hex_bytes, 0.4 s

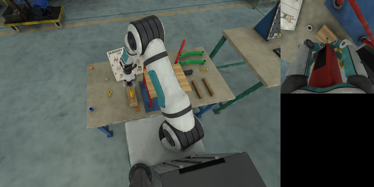R -86 844 551, 1 100 1, 5 1 -100, 44, tips 0 -24 146, 24 -9 145, 20 25 146, -20 27 146, -27 -9 146. Base. Head -12 62. Camera 1033, 0 88 47, 100 0 0

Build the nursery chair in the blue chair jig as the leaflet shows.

7FB8069A0800800800D15800800800800800800800800800800800800800800800800800800800800
